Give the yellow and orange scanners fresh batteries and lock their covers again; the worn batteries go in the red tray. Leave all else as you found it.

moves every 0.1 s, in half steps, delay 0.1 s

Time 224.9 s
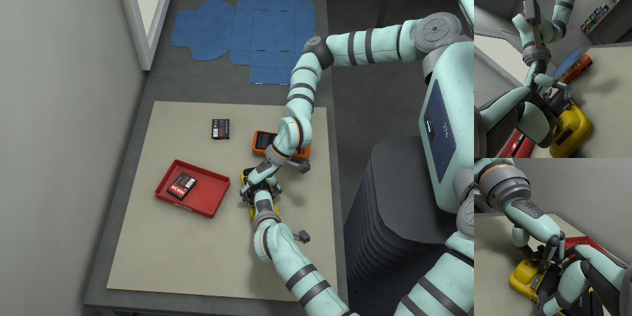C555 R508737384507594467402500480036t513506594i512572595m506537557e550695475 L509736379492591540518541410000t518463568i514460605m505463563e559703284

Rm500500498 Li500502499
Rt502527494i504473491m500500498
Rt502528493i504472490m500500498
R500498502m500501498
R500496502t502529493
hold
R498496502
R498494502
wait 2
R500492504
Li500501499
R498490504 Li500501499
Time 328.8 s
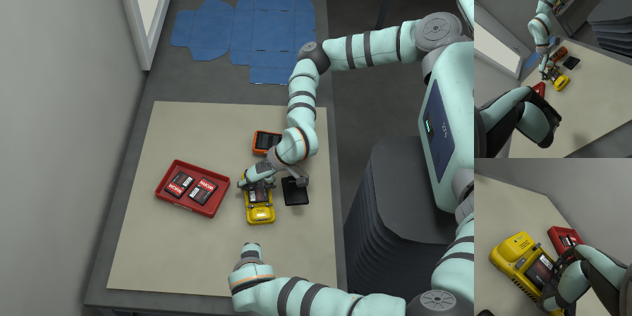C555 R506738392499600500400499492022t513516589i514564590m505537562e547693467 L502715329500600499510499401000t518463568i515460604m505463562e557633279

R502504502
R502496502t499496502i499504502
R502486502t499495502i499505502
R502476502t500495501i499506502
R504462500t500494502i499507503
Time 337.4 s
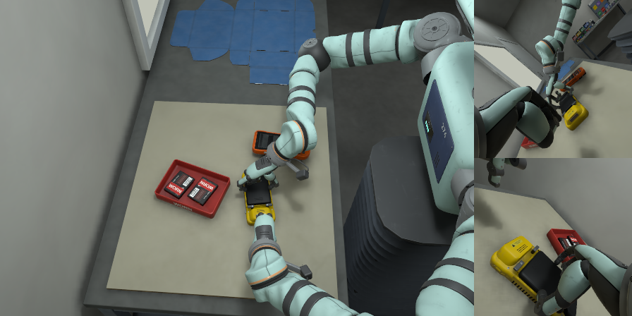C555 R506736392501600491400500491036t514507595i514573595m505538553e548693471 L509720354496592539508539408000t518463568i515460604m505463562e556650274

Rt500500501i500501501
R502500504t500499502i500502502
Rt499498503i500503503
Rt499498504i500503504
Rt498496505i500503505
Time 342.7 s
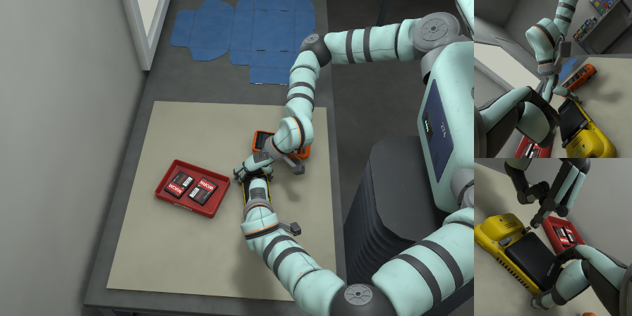C555 R505740401500600500400500492068t513501605i517582606m503582605e550693475 L506726381496592539507540409000t518463568i515460604m505463562e541657290

L500528512
L502520506
L502512502500500500500
L502506502
L502504502
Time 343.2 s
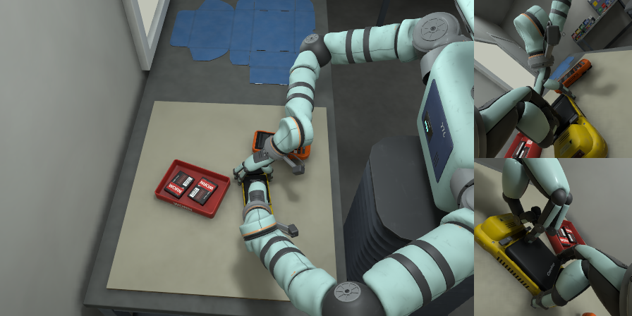C555 R505740401500600500400500492068t513501605i517581606m503582605e550693475 L506733383496592539507539408000t518463568i515460604m505463562e539663292

L502504502
L502506502i500497501
L502508502
L502510502
L502512504i499497501
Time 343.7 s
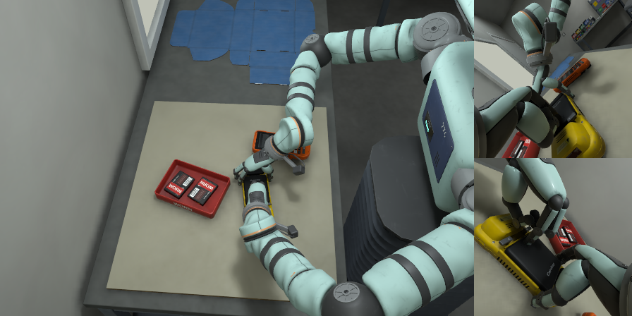C555 R505740401500600500400500492068t513501605i517582606m503582605e550693475 L506734383496592539507539408000t518463568i515459604m505463562e539664293

L502516504i499497501
L502518504i499498501
hold
L502516502i500499500
L502506502i500500499
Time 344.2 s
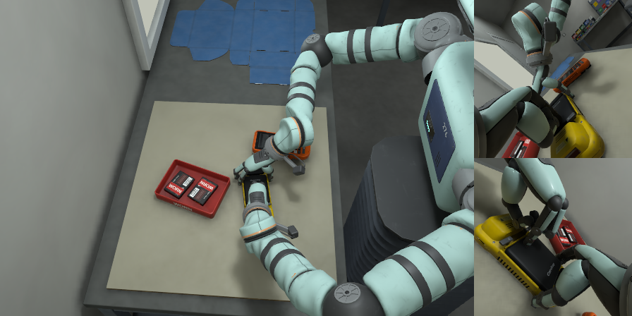C555 R505740401500600500400500492068t513502605i517582606m503582605e550693475 L506734383496592540507540408000t518463568i515460604m505463562e539665293

L502494498i500501499
L502480490i499497501
L504466482i500500501
L508464474
L508472470
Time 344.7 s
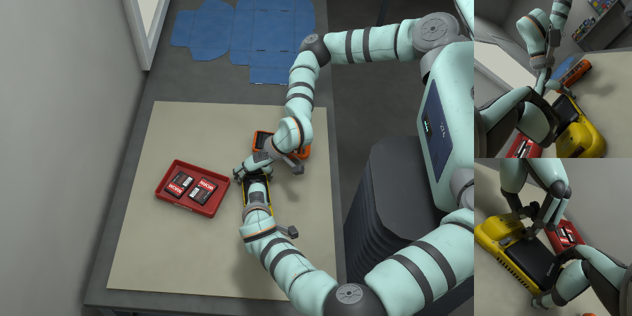C555 R505740401500600500400500492068t513501605i517582606m503582605e550693475 L506731381496592539507539408000t518463568i514458605m505463562e540661291

L504484480
hold
hold
hold
hold
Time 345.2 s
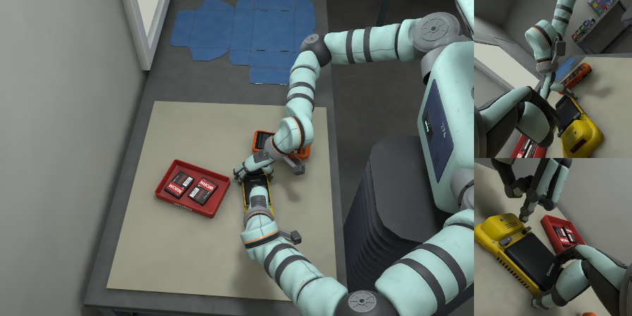C555 R505740401500600500400500492068t513501605i517582606m503582605e550693475 L507727377496592539507539408000t518463568i514459605m505463562e543658287

hold
R504496500
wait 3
L526504496
L548512492
L540518494
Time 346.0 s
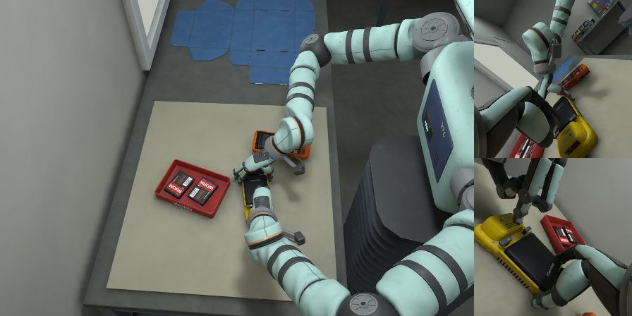C555 R505740401500600500400500492068t513501605i517582606m503582605e550693475 L510729376496592539507539408000t518463568i514459605m505463562e543658286

L524522500
L512520502
L502514504
L498506508
L496500512
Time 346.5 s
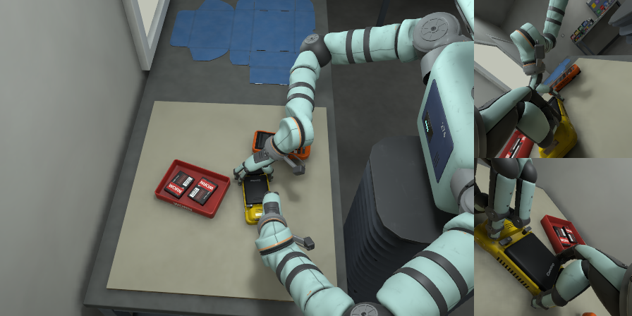C555 R505740401500600500400500492068t513501605i517582606m503582605e550693475 L514734376496592539507539408000t518463568i514459605m505463562e545662284

L498496514
L500496514
L502496514
L500496514
L498496512
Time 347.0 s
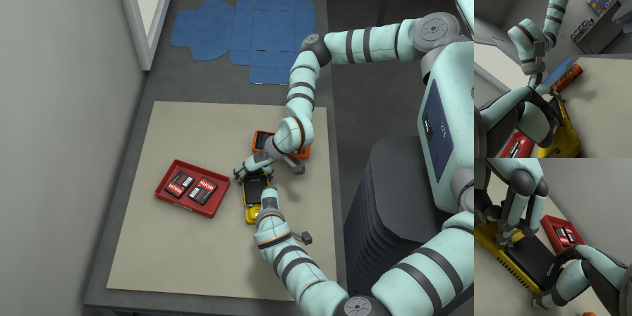C555 R505740401500600500400500492068t513501605i517582606m503582605e550693475 L513734380497592539507539408000t518463568i515461604m505463562e543663287

Rt501539493i501474500 L496498512i499498501
L494498510
L490496506i499497501
L490496502
L492498500
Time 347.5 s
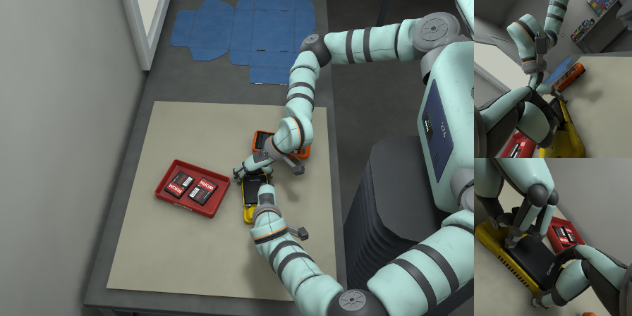C555 R505740401500600500400500493068t514502605i517582606m503582605e550693475 L511734382497592539507539408000t518463568i515463604m505463562e541663289

Li499495502
Rt498538493i500472500 L498496500i499494502
L502492502i499493502
L506486500
L504480494
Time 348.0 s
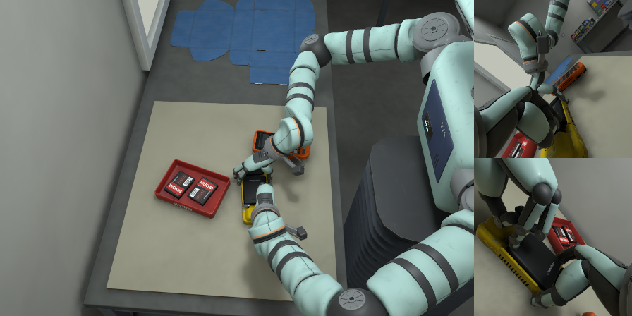C555 R505740401500600500400500493068t514502605i517582606m502582605e550693475 L511733382496592539507539408000t518463568i515460605m505463562e541663290

L496478488i499498501
L470484478i500499500
L446492472i500501500
L444502474
L456510480
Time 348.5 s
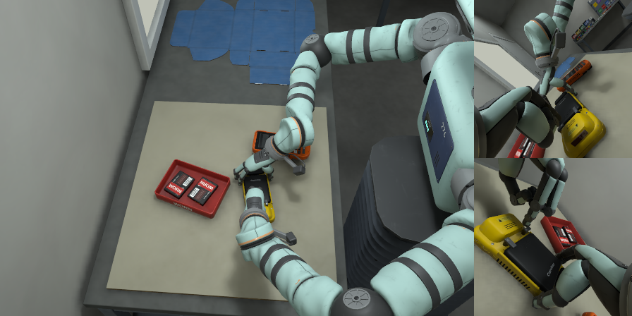C555 R505740401500600500400500492068t511502604i518582606m503582605e550693475 L503730377497592539507539408000t518463568i514459605m505463562e541660289

L476514490
L496516502
L504510510
L506500514
L506496514
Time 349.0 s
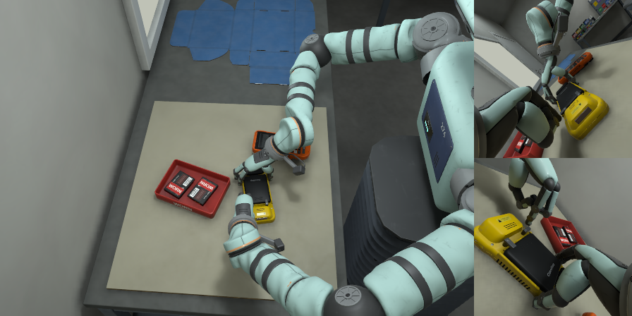C555 R505740401500600500400500492068t511502604i518582606m503582605e550693475 L498734376497592539507539408000t518463568i514460605m505463562e540664291

Rt503539494 L502496514
L502496514
Rt505539494i499474500 L502496514
L506496512
L508498512
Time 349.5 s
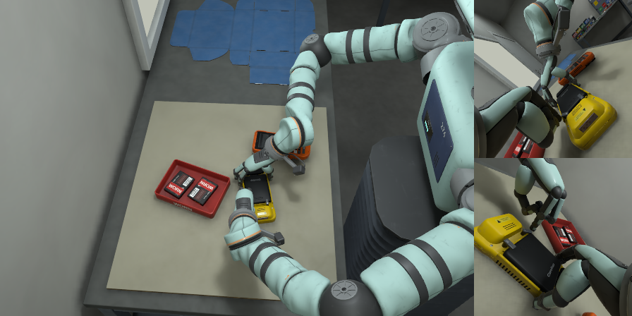C555 R505740401500600500400500492068t510501604i518581606m503582605e550693475 L498734379496592539507539408000t518463568i515460604m505463562e539664293

L510498510
Rt506539494 L512496508
L512496504
L510498502i500499500
L508498502
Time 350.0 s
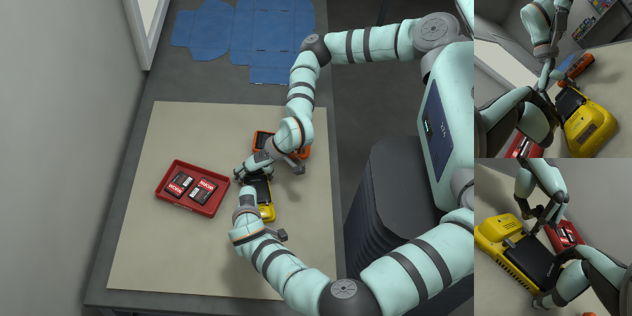C555 R505740401500600500400500492068t512501604i518581606m503582605e550693475 L500734381496592539507539408000t518463568i514460605m505463562e538664294

L506496502i500501500
L500490500i500499500
L498486498i500500501
L502482494i500501500
L510476486i500501500
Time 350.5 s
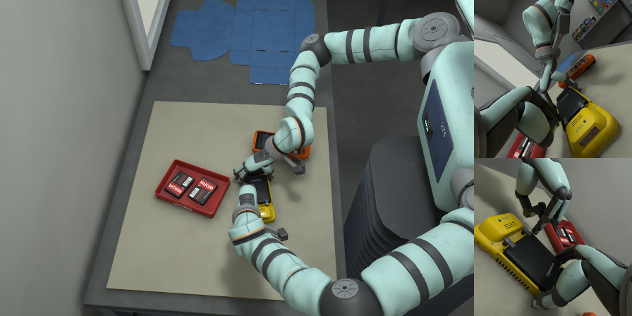C555 R505740401500600500400500492068t513501604i518581606m503582605e550693475 L500732381496592539507539408000t518463568i514459605m505463562e539663294

L528462460
L542452442i500499500
R504494500 L532466458
hold
Li500499501
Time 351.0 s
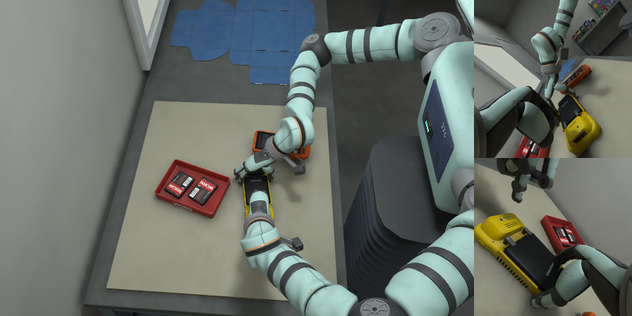C555 R506739401499600500400499492068t514501605i517581606m503581605e550693475 L507724371496592539507539408000t518463567i515462604m505463562e545655284

L500498502
hold
Lt500500507i499492503m500500504
Lt498507524i499476504m499497518
Lt496527535i501461502m498478536
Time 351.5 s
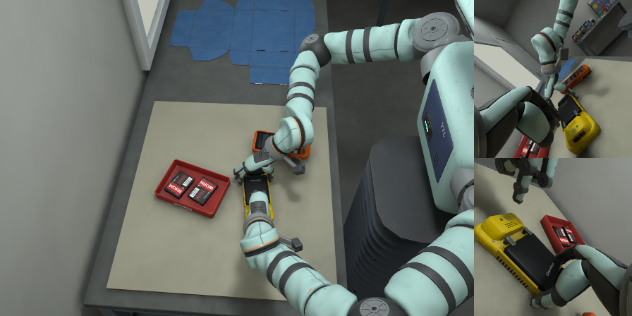C555 R505740401500600500400500492068t514501605i517581606m503581605e550693475 L506724371496592539507539408000t518463572i514455606m505464565e546655284

Lt496543528i503460498m499456537
Lt497539513i503471496m499456523
Lt499524500i503486496m500467506
Lt499510498m500484500
Lm500493499
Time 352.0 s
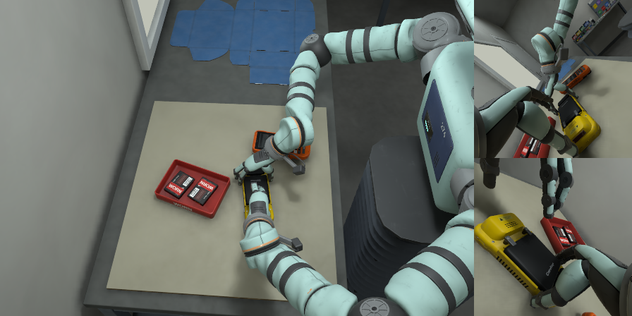C555 R505740401500600500400500492068t514501605i517581606m503581605e550693475 L506724371496592539507539408081t513508604i517413605m503415606e546655284

hold
R502492500 L502490500i500499500
R502476500t501540493 L504452500502502504500
R504456500498500500500e490472504 L510412500504502508500
R506434502490500494500 L518402498510504518500
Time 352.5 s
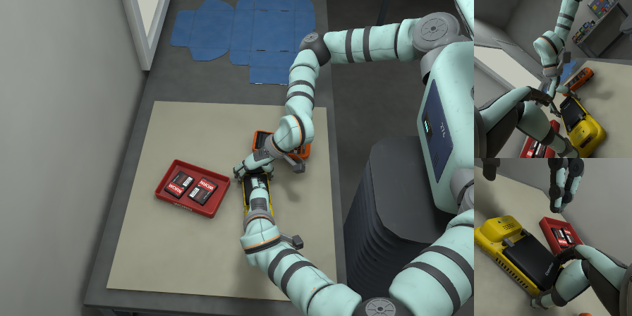C555 R505737401500600499400500492068t514501605i517581606m503581605e549692475 L507717371495592540505540409081t512510603i518411604m503411605e547652283

R508420502480502486500 L524408496516508526500
R508424500472502482500 L528416494518510530500
R508438500468500482500 L528422494518512532500
R508448502468500482500 L526426494518512532500
R508450502468502480500 L526428494518510532500
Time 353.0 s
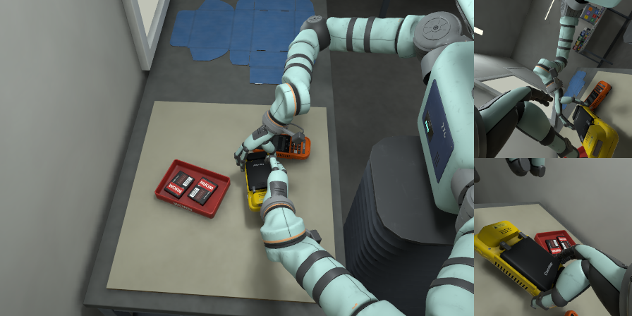C555 R507719400513597478401511491068t513501604i518581606m503581605e549684482 L512694370476581554486552416081t512510603i518411604m503410605e558646273

R508452500468502480500 L526428496518510532500
R510452500468500480500 L526426496518510530500
R510454502468500480500 L526428494518510530500
R508454502468502482500 L526428494518510532500
R508454500468502482500 L526428496518510532500
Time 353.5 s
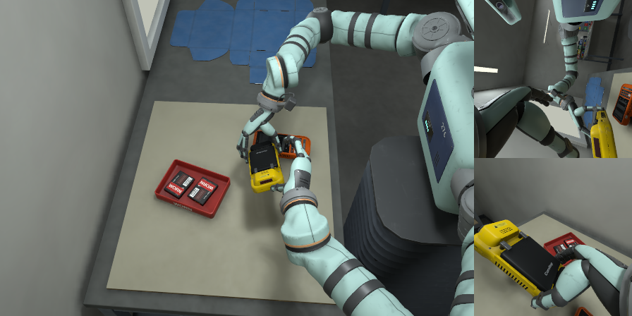C555 R510706399530581450405527486068t513501604i517581606m503582605e552682488 L518673368459561568462557427081t512510603i518411604m503410605e569647266

R510456500468502480500 L526428496518510530500
R510456500468500480500 L524428496518510532500
R510456500468500480500 L524428496518510532500
R510456500468502480500 L524428496518510532500
R510456498468502482500 L522434496516510530500e508494498
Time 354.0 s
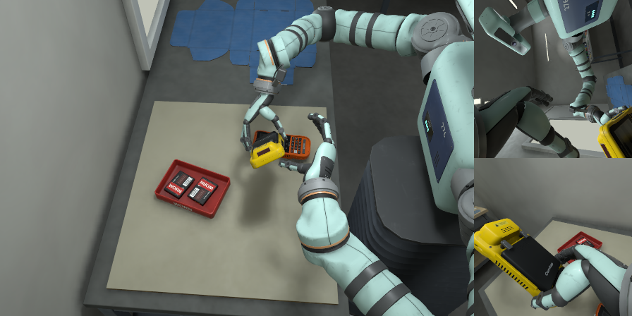C555 R512694398543556429411539478068t513501604i517581606m503582605e556684492 L525653367452535580439552441081t512510603i518411604m503410605e576646262

R510456498468502482500 L514460498510506518500e504492500
R512456498468500480500 L506484500
R512458498468500480500
R512456498468500480500e508532494
R512456496468502482500e508534490
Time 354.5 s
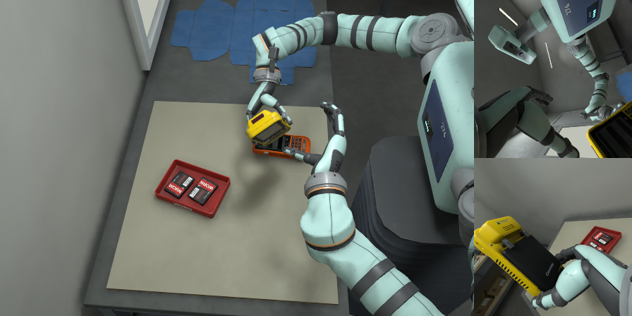C555 R515681397549524416419547465068t513501604i517581606m503581605e558689493 L527645366451524584431548446081t512510603i518411604m503410605e578645262

R512458496468502482500e508530492 L502500506
R512456496466500480500e508526490 L488506530
R512456496466500480500e508528488 L474512552
R510458498468502482500e508528486 L468514560
R512460496470500482500e506528486 L470514558
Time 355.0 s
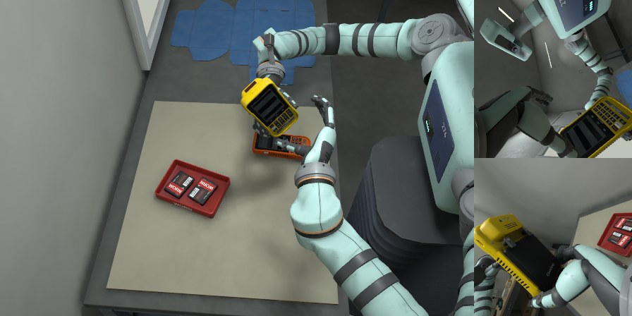C555 R518669395549488414427548451068t513501604i517581606m503582605e561696491 L522648374452524584431549446081t512510603i518411604m503410605e570647265

R510474498482500488500e502518490 L478508546
L486506532
L496502516
hold
L504496500
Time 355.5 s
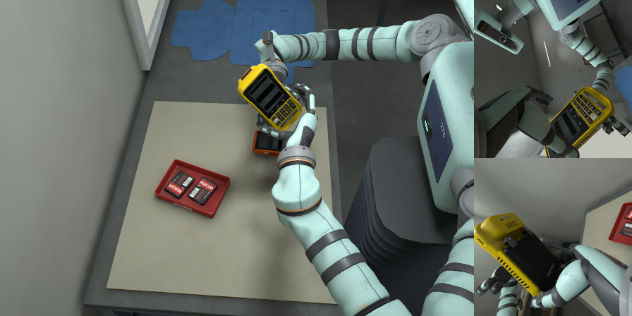C555 R519664395548475416431548446068t513501604i517581606m503582605e562700489 L517650383451524584431549446081t512510603i518411604m503410605e559651271

hold
hold
hold
hold
R502496500500500502500 L492504522500502502500
L482510542500504504500
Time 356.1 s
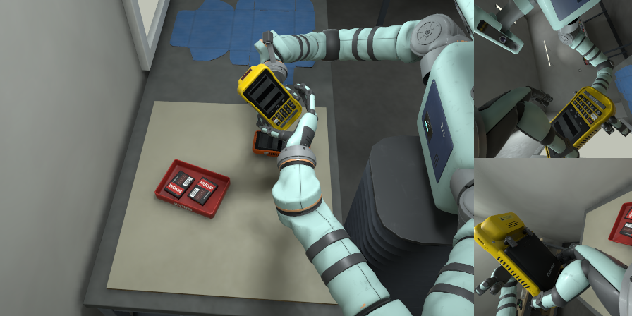C555 R519664395548475416431548446068t513501604i517581606m503582605e562700489 L517650383451524584431548446081t512510603i518411604m503410605e559651272

R502496502 L480510542500502504500
L486506530
L494502518
L500498510
L502498504
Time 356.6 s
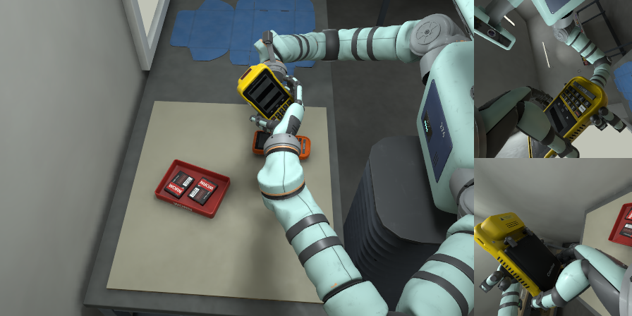C555 R518664395548475416430548446068t513501604i517581606m503582605e562700489 L512653392452523585429547447081t512510603i518411604m503410605e550654278

hold
hold
Lt500493501i500507501m500503500
Lt500488501i500513501m500509500
Lt500486501i500514501m500512500
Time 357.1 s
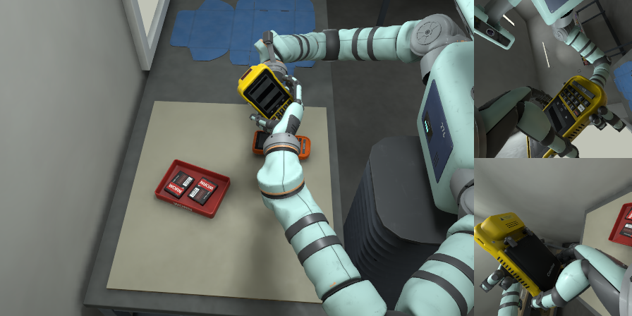C555 R518664395548475416430548446068t513501604i517581606m503582605e562700489 L512653392452523585429547447080t513506604i518415605m503412605e550654279

Lt500495500i500501500m500512500
Lt500492501i499506501m500500501
Lt501477500i499517501m500504500
Lt502462497i499526500m500510500
Lt502459495i499529499m500512500
Lt502459493i499530497m500514499
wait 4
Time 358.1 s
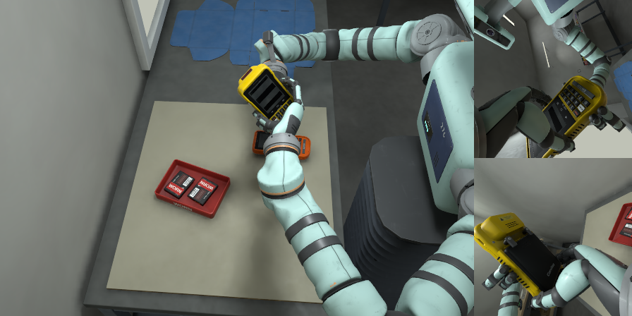C555 R519664395548475416430548446068t513501604i517581606m503582605e562700489 L512653392452523585429547447068t512500604i517420605m503419605e550654279

hold
hold
L504496500
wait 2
Rt501530497i500480501m501489500
Rt500510500i500493501m500496500
Rt500499500i500501500m500501500
Rt500499500i500501500m500501500
Rt500499500i500501500m500502500
Rt500499500i500501500m500502500
Rt500494500i500504499m500505500
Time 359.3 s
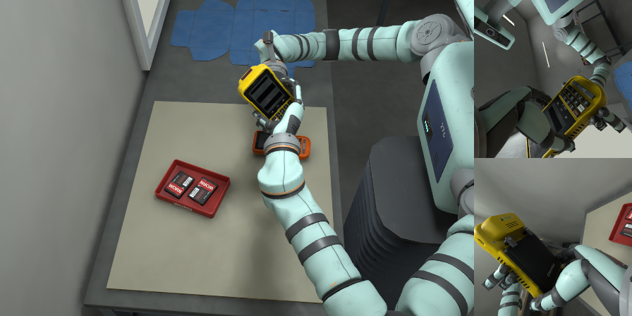C555 R519664395548475416430547446074t513498604i517584605m503584605e562700489 L512653392452523585429547447068t512500604i517420605m503420605e550654279

Rt500490498i500505499m500505500
Rt500492498
Rt500496499i501501500m501502500
Rt500499500
hold
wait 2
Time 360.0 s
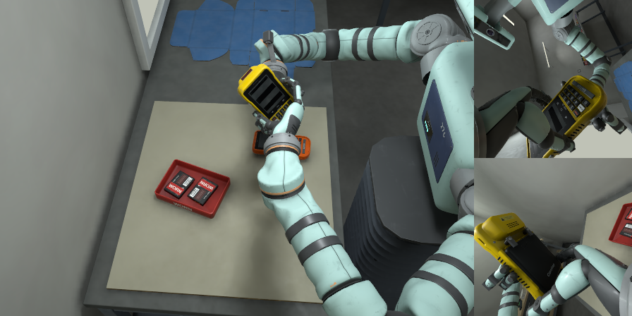C555 R519664395548475416430547446081t513489603i518589604m504590605e562700489 L512653392452523585429547447068t512500604i517420605m503420605e550654279

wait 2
R500500504
R488506526
R474512552 L506496496
R464516570 L518504472494498494500
R458520578 L528516450488494488500
R458522582 L522532454482492484500
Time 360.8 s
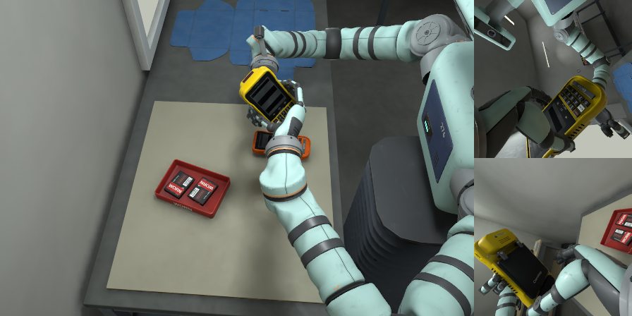C555 R513667405548475416430547446081t513489603i518589604m504590605e564701492 L514654389452526584431547446068t513500604i517420605m503420605e552653277

R460518576 L512548470478490480500
R476510546 L504558480476490476500
R492502516 L502558484474490476500
L502558482474488478500
L504558482476488478500
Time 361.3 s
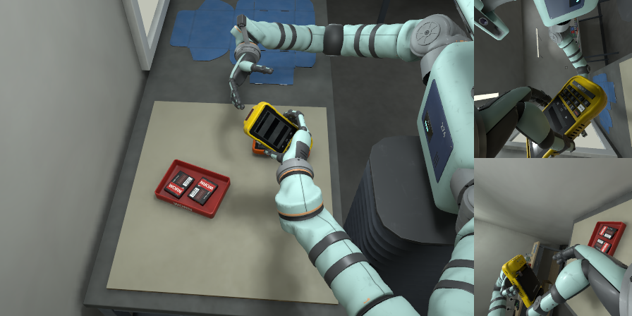C555 R504672420548475416430547446081t513489603i518589604m504590605e565700494 L516669381452551572445547430068t512500604i517420605m503420605e560646272

L506556482476488476500
L504556482474488476500
L502558482474490478500
L502558484474490478500
L502556484474488476500
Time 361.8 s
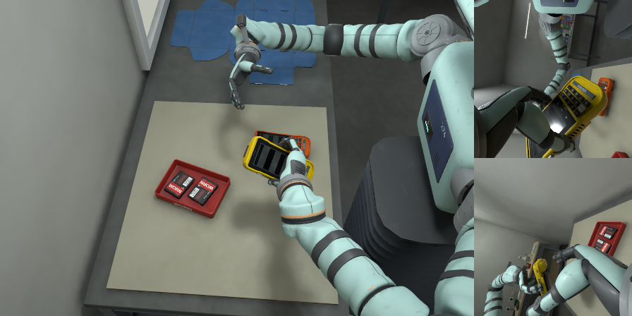C555 R504672420548475416430547446081t513489603i518589604m504590605e565700494 L517687375459575552464539415068t512500604i517420605m503420605e560638274

L502556484476488478500
L502558484476490478500
L502558482474490478500
L502558482474488478500
L502558484476488478500
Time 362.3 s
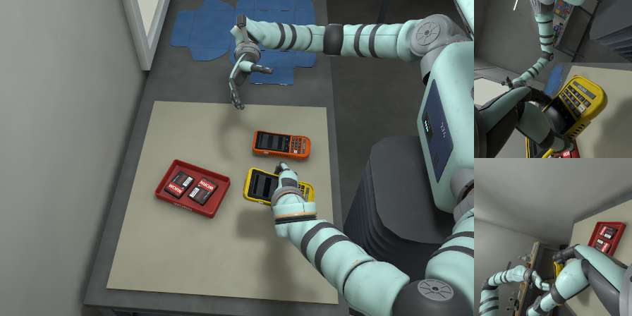C555 R504672420548475416430547446081t513489603i518589604m504590605e565700494 L517705369474592528480523405068t512500604i517420605m503420605e554631283

L502560484476488476500
L500562484476488478500
L500568488478490482500
L502574490484494486500
L504562494492496492500
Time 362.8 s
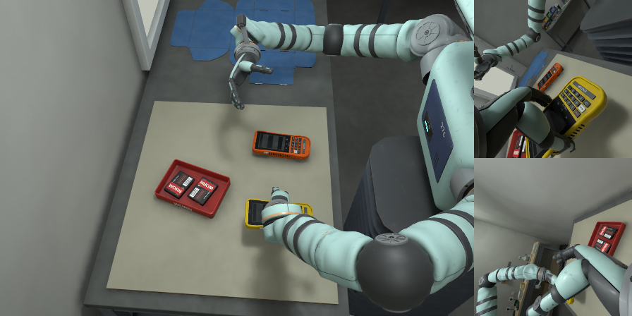C555 R504672420548475416430547446081t513489603i518589604m504590605e565700494 L517725364492600505494504400068t512500604i517420605m503420605e545629297

L504544498
L502526500
L502514500
hold
hold
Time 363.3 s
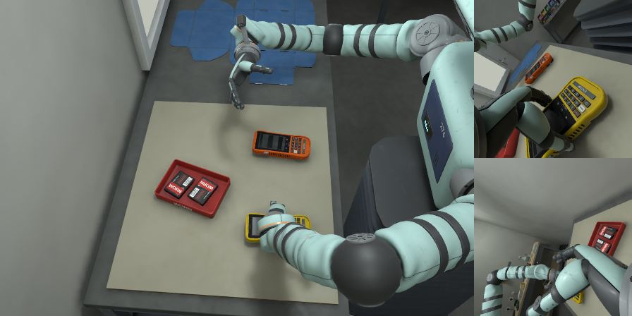C555 R504672420548475416430547446081t513489603i518589604m504590605e565700494 L517737364496600501496501400068t512500604i517420605m503420605e540638300

L502498500498500500500
hold
L502498500
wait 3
R502498498
hold
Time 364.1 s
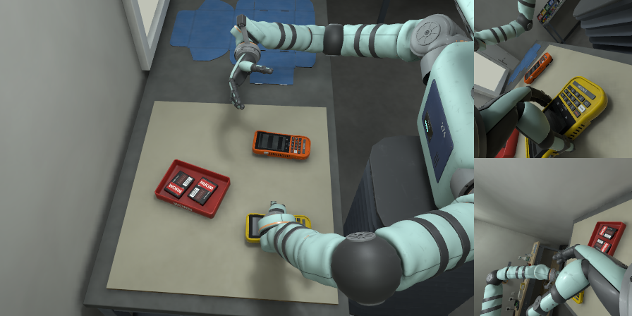C555 R504672420548475416430547446081t513489603i518589604m504590605e565700494 L517737363496600500496500400068t512500604i517421605m503420605e540637300

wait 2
Lt500478500i501515501m500506500
Lt501500500i500500501m500501500
Lt500501500i500499500m500499500
Lt500501500i499499500m500499500
Lt500501500i500498499m500498500
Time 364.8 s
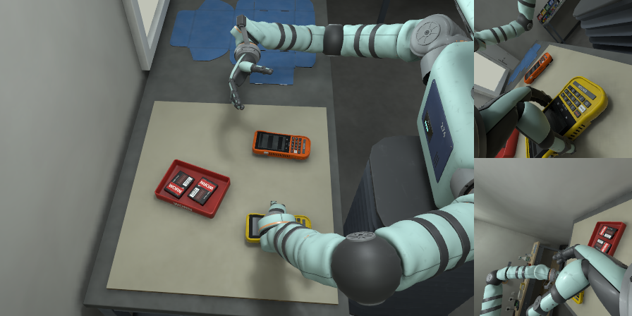C555 R504672420548475416430547446081t513489603i518589604m504590605e565700494 L517737363496600500496500400072t512503604i518419605m503419605e540637300

Lt500501500i500497500m500497500
Lt500507499i500493499m500492500
Lt500507499i500493499
Li500496499
Li500499500
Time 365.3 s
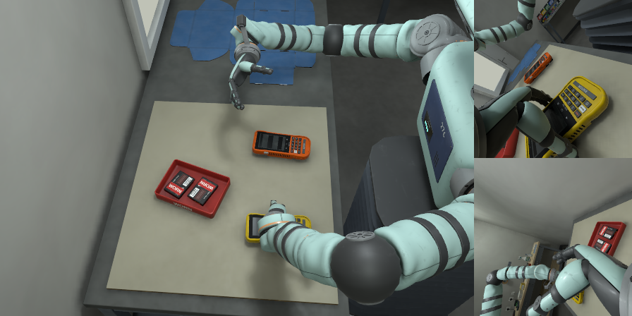C555 R504672420548475416430547446081t513489603i518589604m504590605e565700494 L517737364496600500496500400081t512510603i517412604m503411605e540637300

Lt501500500
hold
L502488500
L502472500
L502446498
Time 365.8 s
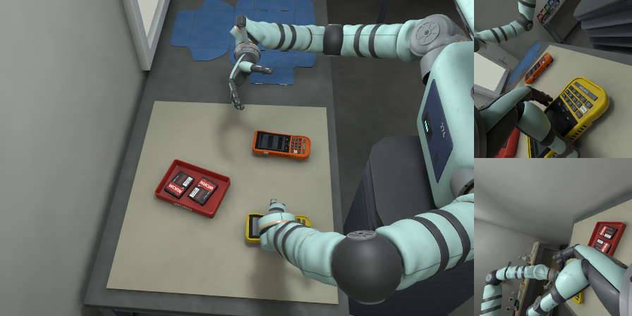C555 R504672420548475416430547446081t513489603i518589604m504590605e565700494 L517735364496600500496500400081t513511603i517410604m503410605e540636300

L504418498
L504426500
L504464500
L500490500
hold
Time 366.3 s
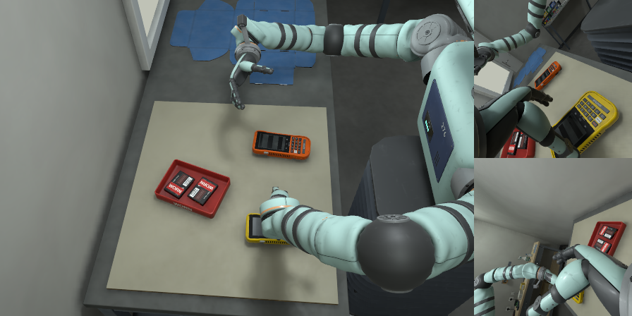C555 R504672420548475416430547446081t513489603i518589604m504590605e565700494 L518721364496600500496500400081t513511603i517410604m503410605e546625300

hold
hold
L500468482
L496438466
L494430462e540472466
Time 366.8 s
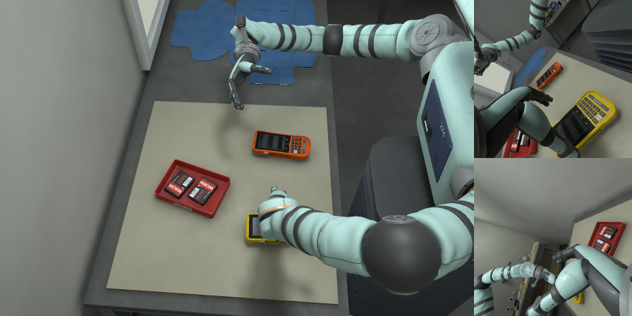C555 R504672420548475416430547446081t513489603i518589604m504590605e565700494 L517717361496600500496500400081t513511603i517410604m503410605e548623299

L494436464e536486462
L496460476e522494476
L500486492e504500496
Le498500504
hold
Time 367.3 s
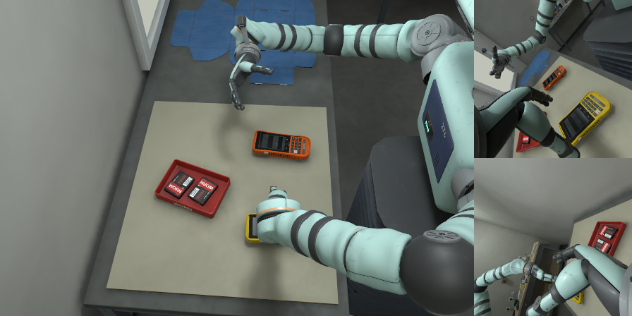C555 R504672420548475416430547446081t513489603i518589604m504590605e565700494 L515707355496600500496500400081t513511603i517410604m503410605e556618292

hold
hold
hold
hold
hold
